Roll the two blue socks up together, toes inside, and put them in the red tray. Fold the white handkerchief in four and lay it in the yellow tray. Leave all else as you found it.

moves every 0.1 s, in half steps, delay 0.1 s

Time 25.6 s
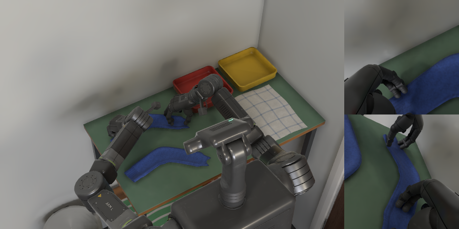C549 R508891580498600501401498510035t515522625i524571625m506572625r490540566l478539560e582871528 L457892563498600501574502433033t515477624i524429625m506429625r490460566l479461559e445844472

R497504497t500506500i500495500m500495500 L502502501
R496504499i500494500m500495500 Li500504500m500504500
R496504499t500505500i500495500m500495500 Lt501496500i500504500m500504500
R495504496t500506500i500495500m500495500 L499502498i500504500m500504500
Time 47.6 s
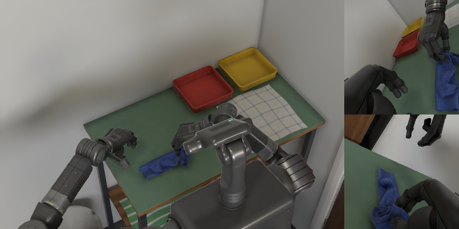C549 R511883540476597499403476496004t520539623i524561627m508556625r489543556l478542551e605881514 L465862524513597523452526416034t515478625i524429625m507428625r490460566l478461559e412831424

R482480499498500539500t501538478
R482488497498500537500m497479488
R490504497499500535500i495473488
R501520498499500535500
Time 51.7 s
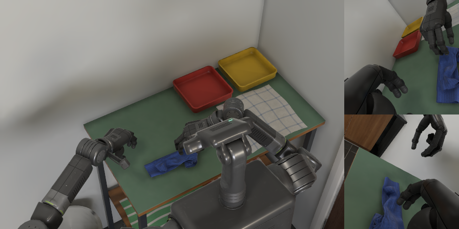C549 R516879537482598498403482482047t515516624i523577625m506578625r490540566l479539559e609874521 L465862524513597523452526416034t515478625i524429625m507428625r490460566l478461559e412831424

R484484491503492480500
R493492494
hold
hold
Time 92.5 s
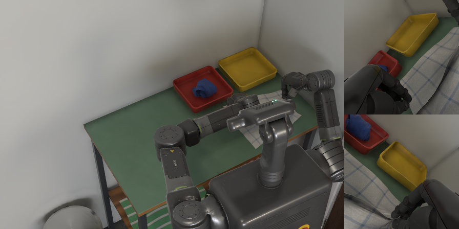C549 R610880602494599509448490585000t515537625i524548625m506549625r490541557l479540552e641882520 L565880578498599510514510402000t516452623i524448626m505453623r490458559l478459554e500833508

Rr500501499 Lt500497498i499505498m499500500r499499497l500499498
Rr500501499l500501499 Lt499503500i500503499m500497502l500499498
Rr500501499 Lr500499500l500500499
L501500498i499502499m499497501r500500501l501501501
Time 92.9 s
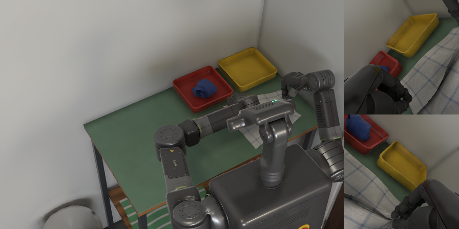C549 R610880602494599509448490585000t515537625i524548625m506549625r490542556l478541551e641882520 L565880578498599510514511402000t516454623i525448626m505452624r490458557l478458552e500833508

Lt499508501i500495501m499490502r500501502l501502502
L501502498498500499500t499520501i501484501m499483502r500503504l500501503
L502504499t500527501i501479501m500475503r500502506l500500505
L504506501496498499500i500483499m501481500r500500504l500501505
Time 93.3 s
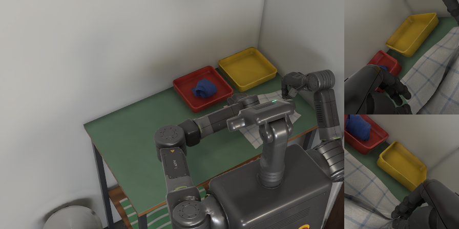C549 R610880602494599509448490585000t515537625i524548625m506549625r490543556l478542551e641882520 L565880579498600510515510402013t515467624i525438627m504440626r490460560l478460554e501834508

L504508501496498499500t500511500i499490499r500500504
L504508499496498499500t500503500i499496499m501497499l501501502
L504510499496498499500i499499500r500500502
L504510499496498499500m501500500
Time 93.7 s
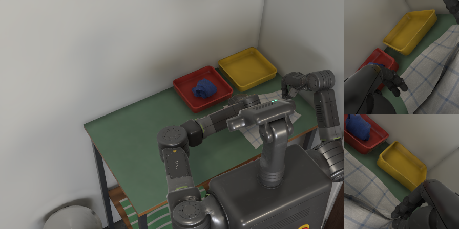C549 R610880602494599509448490585000t515537625i524548625m506549625r490543556l478542551e641882520 L566883579499600507516507402042t515482624i525425626m505425626r490460565l479461559e503834508

L504508501496498499500
L504506501t500499500i499501499m501501499
L502508501496500499500
L502510499496500499500
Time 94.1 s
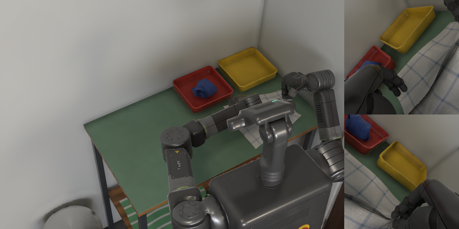C549 R610880602494599509448490585000t515537625i524548625m506549625r490543556l478542551e641882520 L567885580499600504517504402041t516481624i524426625m506426625r490460566l479461559e505835508

L502512499498498499500
L502518499498498499500e512502501
L501522498
L500520500
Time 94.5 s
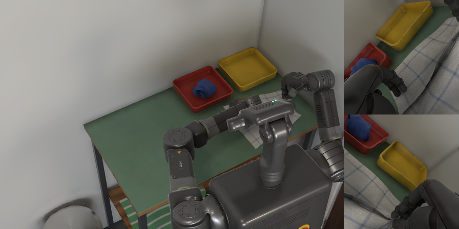C549 R610880602494599509448490585000t515537625i524548625m506549625r490543556l478542551e641882520 L568889580500600501518501402040t516481624i523426625m506426625r490460566l479461559e507836508

L501516498
R499496498 L499510498
L499504498
hold
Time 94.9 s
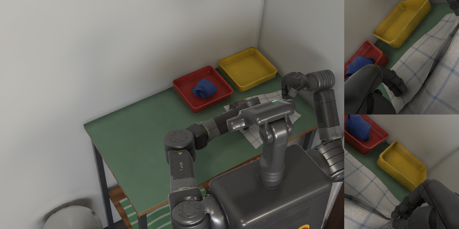C549 R610880602494599509448490585000t515537625i524548625m506549625r490543556l478542551e641882520 L568892580500600501518501402040t515481624i523426625m506426625r490460566l479461559e508838508

Lt499500501
hold
Lt500498501i500502501m500503501
L499506498t500495500i500503500m500504500
L501506498t500495500i500504500m500505500
Lt500494500i500505500m500505500
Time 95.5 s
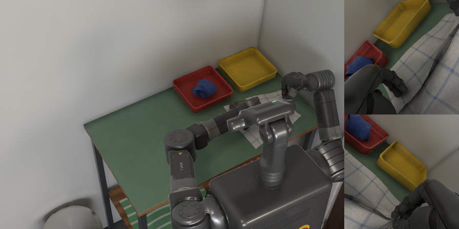C549 R610880602494599509448490585000t515537625i524548625m506549625r490543556l478542551e641882520 L568892580500600501518501402037t515480625i523427625m506428625r490460566l479461559e508838508

Lm500505500
Lt501494500i500504500m500505500
Lt501493500i500505500m500505500
Lt501493499i500505500m500505500
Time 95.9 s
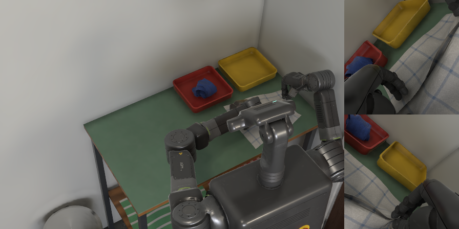C549 R610880602494599509448490585000t515537625i524548625m506549625r490543556l478542551e641882520 L569892580500600501518501402029t514478625i523433625m506434625r490460566l479461559e508838508

Lt501492499i500505500m500505500
Lt501493499i500505500m500505500
Li500505500m500505500
Lt501495500i500505500m500505500
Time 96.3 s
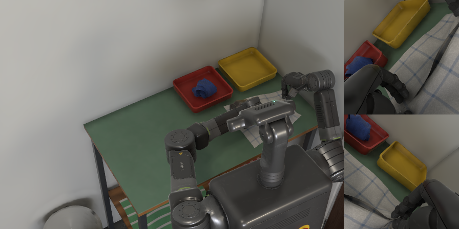C549 R610880602494599509448490585000t515537625i524548625m506549625r490543556l478542551e641882520 L569892580500600501518501402017t514472624i523439625m506441625r490460566l479461559e508838508

Li500505500m500505500
Lt500496500i500506500m500505500
Lt500495500i500506500m500506500
Lt500494500i500506500m500506500
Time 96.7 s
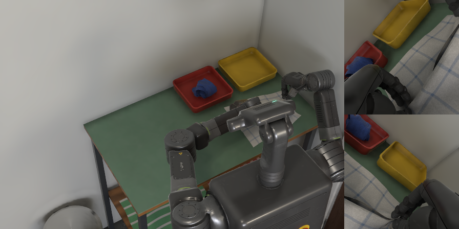C549 R610880602494599509448490585000t515537625i524548625m506549625r490543556l478542551e641882520 L569892580500600501518501402007t515468624i523445626m506447626r490460566l479461559e508838508

Lt500494500i500506499m500505500
Lt501493500
Lt501492499i500503499
Lt501488496i499504498m499506497
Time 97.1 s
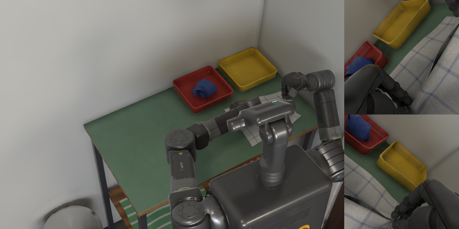C549 R610880602494599509448490585000t515537625i524548625m506549625r490543556l478542551e641882520 L569892580500600501518501402000t514465625i524452625m507452626r490460566l479461559e508838508

Lt503472488i496512495m498513492r500500498l500499498
Lt506458477i493519490m497520486r500500497l500500497
Lt506456474i492519489m497521485r500500497l501500497
L497498497502500501500t506465478i493516491m497517488r500500497l501499498
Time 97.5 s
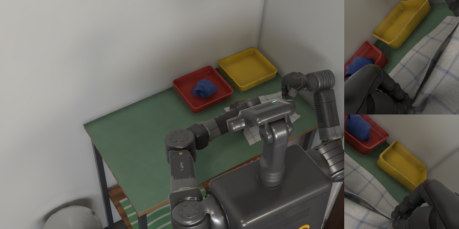C549 R610880602494599509448490585000t515537625i524548625m506549625r490543556l478542551e641882520 L569892580500600501518501402000t515453622i523456624m506455624r490460563l479461557e508838508

L495488496i493516491r500500497l501499498
L493474496506502502500t506469480l500500498
L493462494508502502500r500500497l500500498
L491454493510502503500l500500498
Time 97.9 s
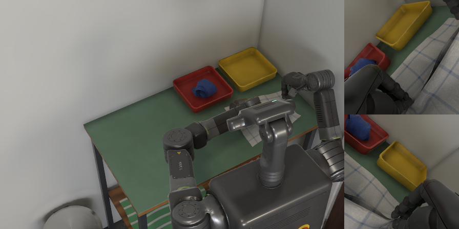C549 R610880602494599509448490585000t515537625i524548625m506549625r490543556l478542551e641882520 L568887580499600505517505402000t516452621i524455624m506455624r490460560l479460554e506836508

L491454493508502500500r500499497l500499498
L493464494506500500500l500499498
L495478495504500501500t501490495i497506497m499505496e493484502
L499488496i497504497m499503496r499498500l500499500
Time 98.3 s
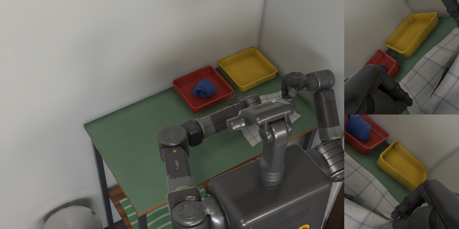C549 R610880602494599509448490585000t515537625i524548625m506549625r490543556l478542551e641882520 L566880579498600510516510402000t516452621i524455624m506455624r490459557l478459552e502833508

Lt501488494m499504496r499498499l500499500
L499498498t503479488i496509495m499509494r500499498l500499498
Lt501488493i499506497m500505497r500499498
Lt500493495i500503499m499503498
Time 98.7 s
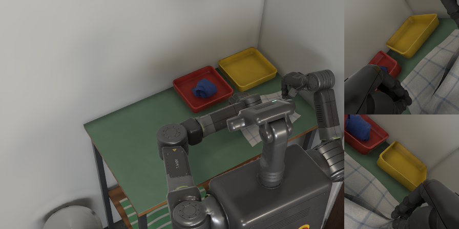C549 R610880602494599509448490585000t515537625i524548625m506549625r490543556l478542551e641882520 L566880579498599510516510402000t516451621i524453624m506454623r490458556l478458551e502832508

L501500498t498505499i501494502m499492501r500501502l500501501
Lt498526503i503477504m500477504r500502506l501503504
L501502498498498499500t497538503i503469503m501467504r500502509l501503509
L500504500t498534503i501475501m501473502
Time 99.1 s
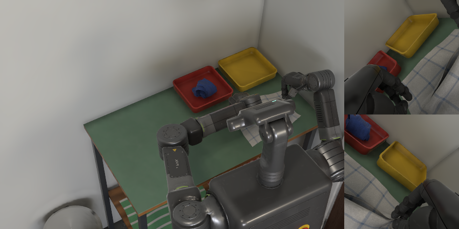C549 R610880602494599509448490585000t515537625i524548625m506549625r490543556l478542551e641882520 L566880579498600509517509402023t513471623i528434627m504433626r490459561l479461554e503833508

L502506501498498499500t500518501i500484499m501485500r500500504
L502506501498498499500i497493499r500500502
L502506501496498499500t501501501m501498500r500500502l500500501
L500506500m501499499
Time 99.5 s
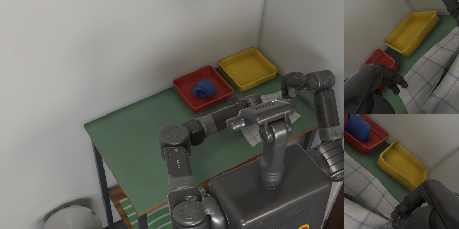C549 R610880602494599509448490585000t515537625i524548625m506549625r490543556l478542551e641882520 L567882580498600508518508402055t513489623i526418627m505419626r490460565l479461559e504833509

L502506501498500499500t501499500i499500499m501500499
L502506501496498499500
L502506501t501499501i499501500
L500504500498498499500t501500501i499500500
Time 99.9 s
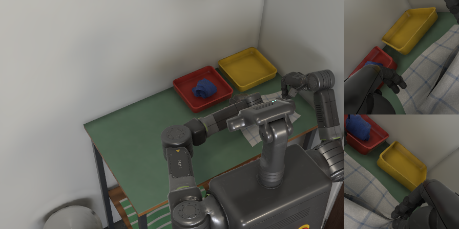C549 R610880602494599509448490585000t515537625i524548625m506549625r490543556l478542551e641882520 L567884580499600505519505402055t514488624i525418626m506418625r490460566l478461560e506834509

L500504500498498499500
L502506499496498499500
L502506501496498499500
L502506501
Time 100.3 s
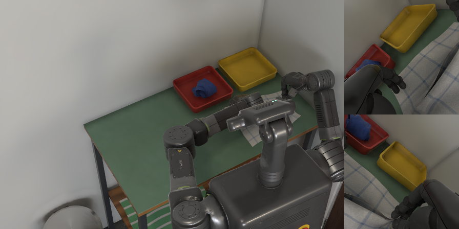C549 R610880602494599509448490585000t515537625i524548625m506549625r490543556l478542551e641882520 L568886581499600502521502402055t515488625i524418626m506418625r490460566l478461560e508835509

L500508500498500499500
L501514498498498499500
L501520498
L499522498
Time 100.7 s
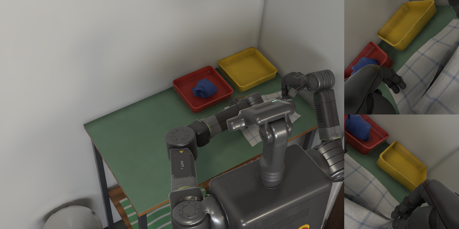C549 R610880602494599509448490585000t515537625i524548625m506549625r490543556l478542551e641882520 L568889581500600501522501402055t515488625i524418626m506418625r490460566l478461560e509836508

L499518498
L499510498
hold
hold
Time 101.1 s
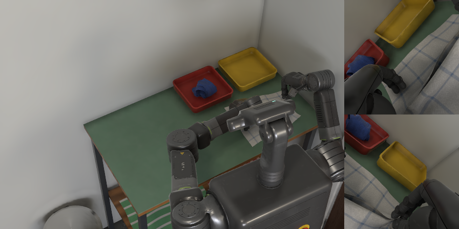C549 R610880602494599509448490585000t515537625i524548625m506549625r490543556l478542551e641882520 L568892581500600501522501402055t514488625i524418626m506418625r490460566l478461560e510838508

L501504498t501497500i500503500m500503500
L502504499t501491500i500509500m500509500
Lt501488500i500512500m500512500
Lt501488500i500513500m500512500
Lt501489500i500513500m500512500
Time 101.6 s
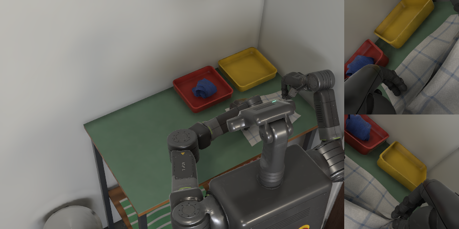C549 R610880602494599509448490585000t515537625i524548625m506549625r490543556l478542551e641882520 L569892581500600501522501402042t514484625i524426626m506427625r490460566l478461560e511838508

Lt501488500i500507500m500505500
Lt501488500i500505500m500505500
Lt502483495i499510497m500508497r500500499l500500499
Lt504469488i497518494m499517493r500500497l501500497
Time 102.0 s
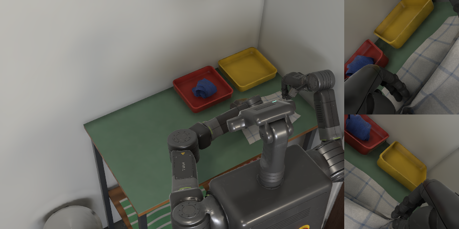C549 R610880602494599509448490585000t515537625i524548625m506549625r490543556l478542551e641882520 L569892581500600500521500402019t514472625i524438626m506438625r490460566l478461560e511838508

Lt504469486i497519493m499517492
Lt502485494i499510497m500509497r500500497l501499497
Lt501489496i499508498m500504499r500500497l501499497
Lt500493498i499506498m500502500r500500497
